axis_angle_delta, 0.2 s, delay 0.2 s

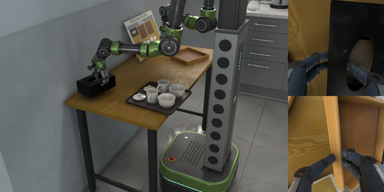R 403 -267 147, -8 56 -83, -10 82 56, 3, tips 0 -9 144, 12 11 146, -12 11 147. L 525 322 92, 0 -1 -100, 97 -23 0, 26, tips 0 21 144, 12 -22 146, -12 -21 146. Base. Camera -438 1542 826, 43 -77 -48, -88 -47 -3

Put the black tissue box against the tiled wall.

right position: 0.1 3.5 -1.7; rotation: 0.03 -0.01 -1.00 19.8; gripper: 0.0; thumb: 0.0 1.7 -0.7; index: 0.0 -2.4 -1.4; middle: 0.0 -2.3 -1.3
left position: 4.9 5.6 -0.4; rotation: 0.01 -0.03 1.00 13.6; gripper: 1.1; thumb: 0.0 -0.6 -0.2; index: 0.0 0.6 -0.1; middle: 0.0 0.6 -0.1
base: 0.0 0.0 0.0
